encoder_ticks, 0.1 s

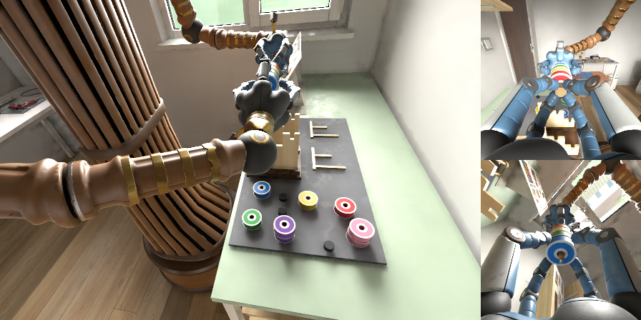R joints 96 50 -127 110 139 -55 -106, 436 -88 334, 4 100 1, 0 -1 100, 59, tips 0 -38 178, 39 1 178, -1 41 178, -40 0 179. L joints -78 -33 58 108 119 -69 44, 441 34 337, -5 -100 2, -70 5 71, 16, tips 0 18 178, 18 0 178, 0 -18 178, -18 0 178. Torso joints 540. Base. Camera 470 -690 602, -17 73 -66, 99 13 -11
3136,2620,602,3300,3627,1424,843,59,0,-38,178,39,1,178,-1,41,178,-40,0,179,1163,1678,2713,3281,3398,1262,2553,16,0,18,178,18,0,178,0,-18,178,-18,0,178,540,0,0,2048

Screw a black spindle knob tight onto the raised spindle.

3137,2620,602,3300,3627,1424,843,68,0,-44,178,44,1,178,-1,44,178,-44,0,179,1163,1679,2713,3281,3400,1262,2552,1,1,4,170,-7,-1,163,2,4,164,3,-2,166,541,0,0,2048
